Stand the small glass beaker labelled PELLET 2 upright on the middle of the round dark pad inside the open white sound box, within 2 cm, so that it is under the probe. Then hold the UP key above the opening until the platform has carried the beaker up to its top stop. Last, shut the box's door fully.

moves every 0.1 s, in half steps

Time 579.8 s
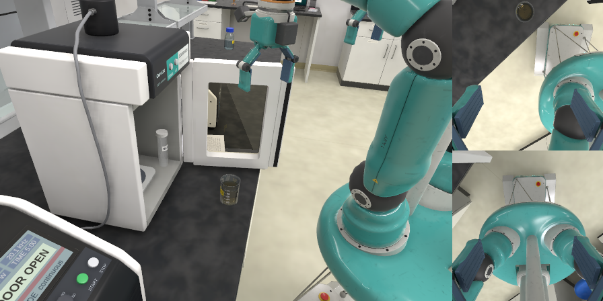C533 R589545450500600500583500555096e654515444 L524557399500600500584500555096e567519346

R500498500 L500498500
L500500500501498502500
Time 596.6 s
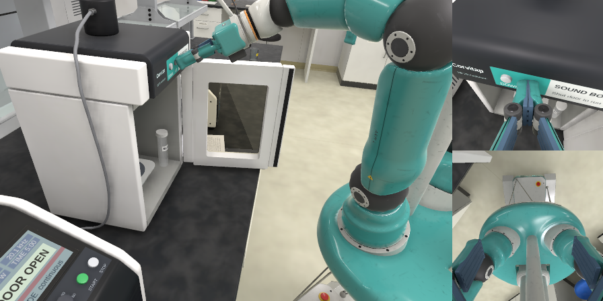C533 R589545450500600500583500555096e654515444 L481551414413550500500500600000e563518350

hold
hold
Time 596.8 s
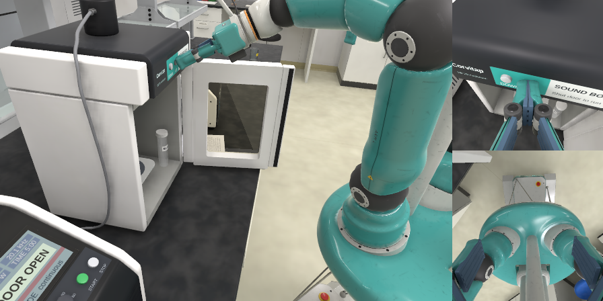C533 R589545450500600500583500555096e654515444 L481551414413550500500500600000e563518350

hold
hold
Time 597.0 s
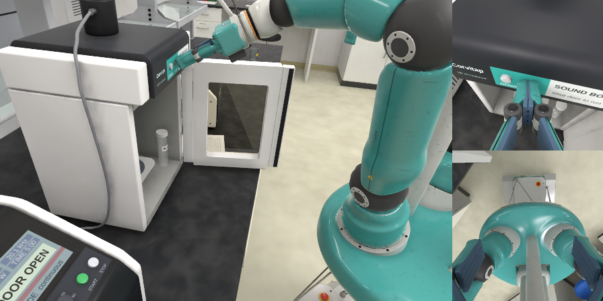C533 R589545450500600500583500555096e654515444 L481551414413550500500500600000e563518350

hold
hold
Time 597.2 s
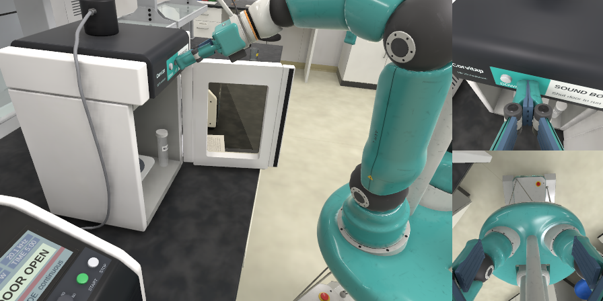C533 R589545450500600500583500555096e654515444 L481551414413550500500500600000e563518350

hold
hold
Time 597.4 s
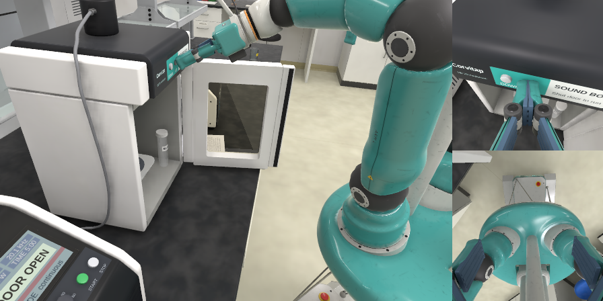C533 R589545450500600500583500555096e654515444 L481551414413550500500500600000e563518350

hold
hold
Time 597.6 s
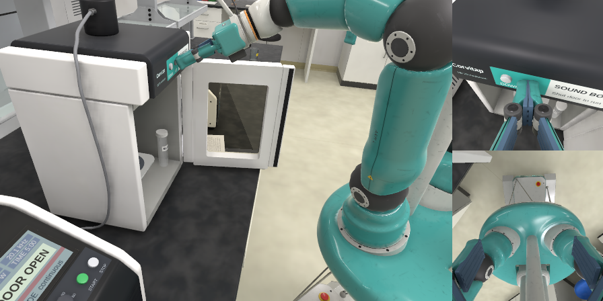C533 R589545450500600500583500555096e654515444 L481551414413550500500500600000e563518350

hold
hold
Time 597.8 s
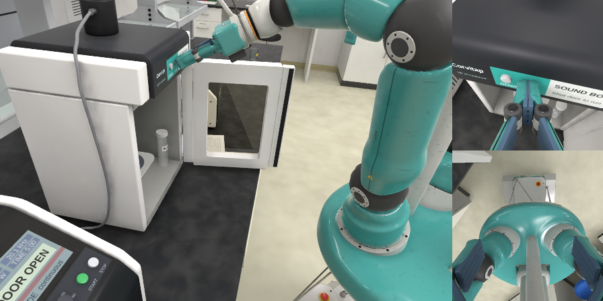C533 R589545450500600500583500555096e654515444 L481551414413550500500500600000e563518350

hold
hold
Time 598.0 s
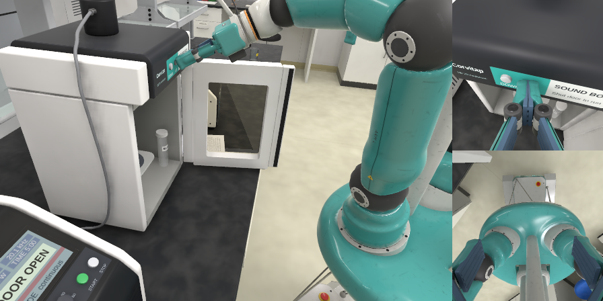C533 R589545450500600500583500555096e654515444 L481551414413550500500500600000e563518350

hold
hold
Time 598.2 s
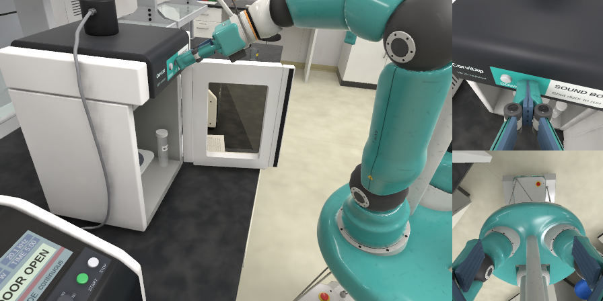C533 R589545450500600500583500555096e654515444 L481551414413550500500500600000e563518350

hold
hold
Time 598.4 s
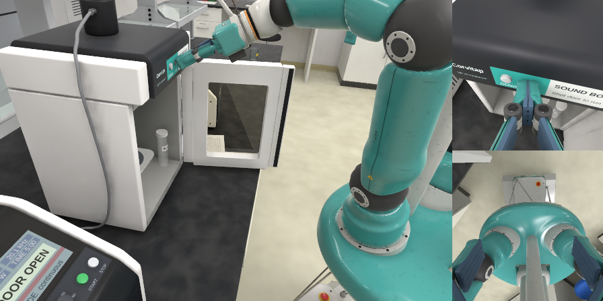C533 R589545450500600500583500555096e654515444 L481551414413550500500500600000e563518350

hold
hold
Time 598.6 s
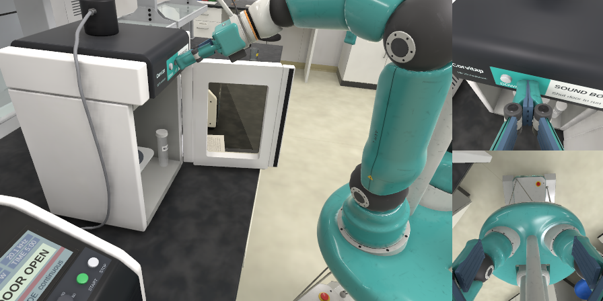C533 R589545450500600500583500555096e654515444 L481551414413550500500500600000e563518350

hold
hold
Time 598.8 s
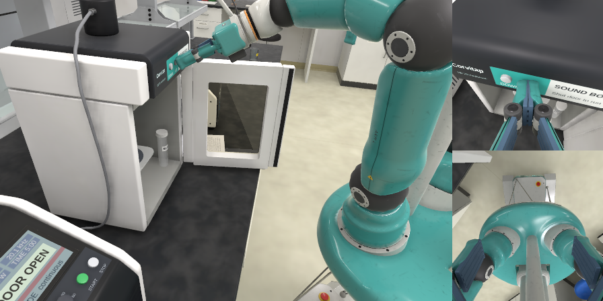C533 R589545450500600500583500555096e654515444 L481551414413550500500500600000e563518350

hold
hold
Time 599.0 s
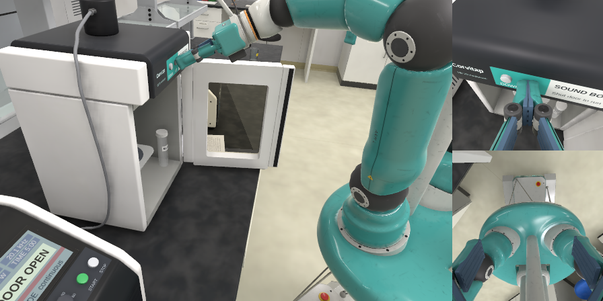C533 R589545450500600500583500555096e654515444 L481551414413550500500500600000e563518350

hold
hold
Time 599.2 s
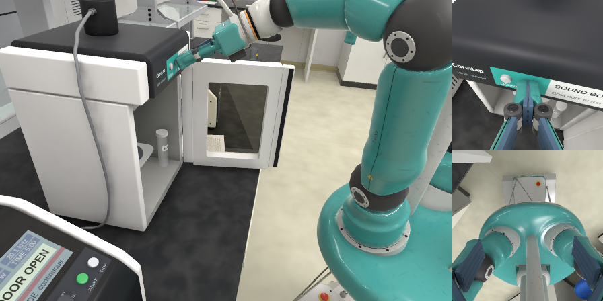C533 R589545450500600500583500555096e654515444 L481551414413550500500500600000e563518350

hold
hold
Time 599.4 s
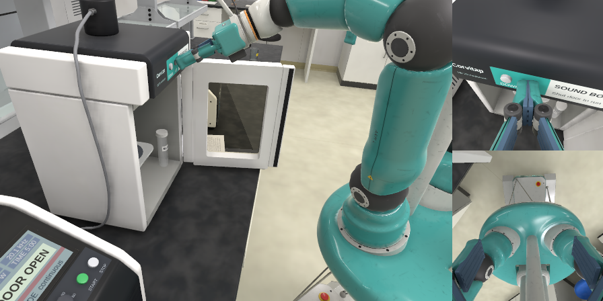C533 R589545450500600500583500555096e654515444 L481551414413550500500500600000e563518350

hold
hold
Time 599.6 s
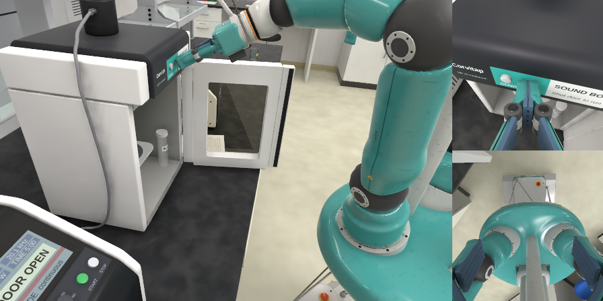C533 R589545450500600500583500555096e654515444 L481551414413550500500500600000e563518350

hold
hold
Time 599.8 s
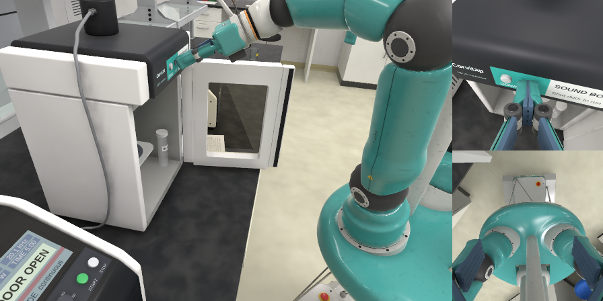C533 R589545450500600500583500555096e654515444 L481551414413550500500500600000e563518350

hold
L503498501499502498500
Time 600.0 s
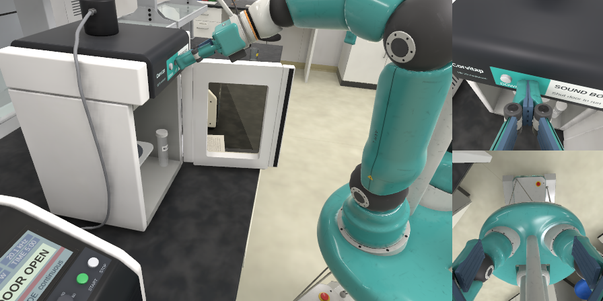C533 R589545450500600500583500555096e654515444 L481551414413550500500500600000e563518350

L511496503500502496500
L528496514499504489500
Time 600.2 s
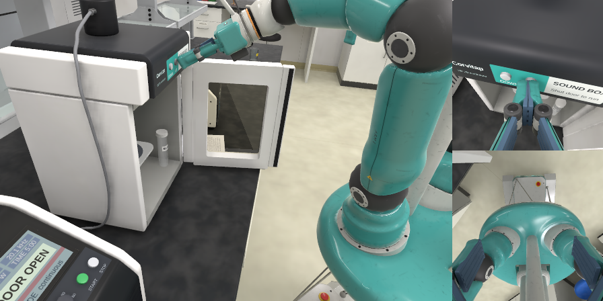C533 R589545450500600500583500555096e654515444 L483551415414552501501500600000e563518350

L548498526498506483500
L565500544497508479500
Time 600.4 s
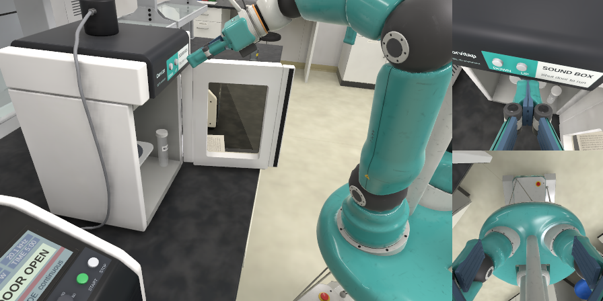C533 R589545450500600500583500555096e654515444 L489551418418558502503501600000e563519350

L574502557496510475500
L578504569495512473500
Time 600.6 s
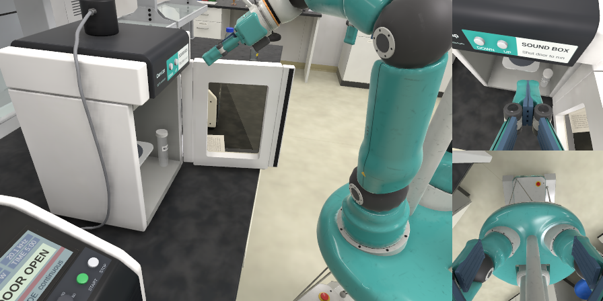C533 R589545449500600500583500555096e654515444 L495551423423563504506501600000e561518353

L579506573496510472500
L581506574496510472500
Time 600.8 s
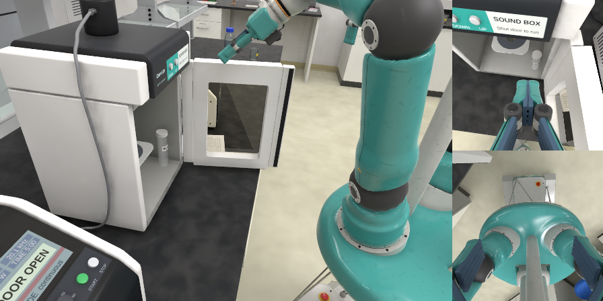C533 R589545450500600500583500555096e654515444 L505552433431572506511502599000e559518358

L581506574495512471500
L578506576495512471500
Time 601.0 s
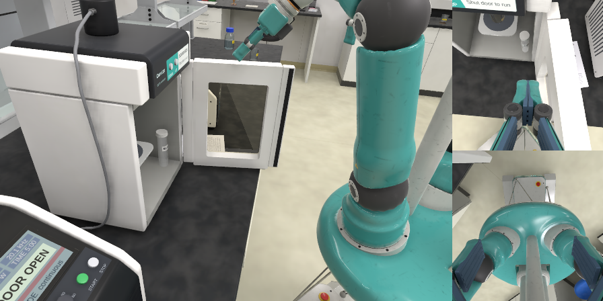C533 R589545450500600500583500555096e654515444 L514553441440580508516503599000e558517364

L572506577496510472500
L558510582496510472500
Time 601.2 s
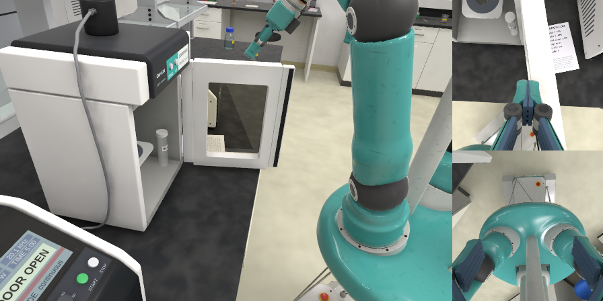C533 R589545450500600500583500555096e654515444 L522554450448585508520502598000e558516372

L542514586496510472500
L522524579498510476500
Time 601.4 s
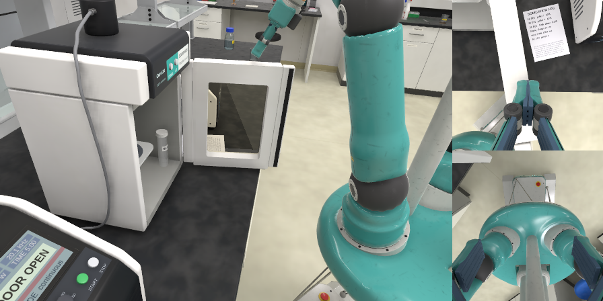C533 R589545450500600500583500555096e654515444 L525556459458590509524502597000e558517382

L509536563499508482500
L502542538
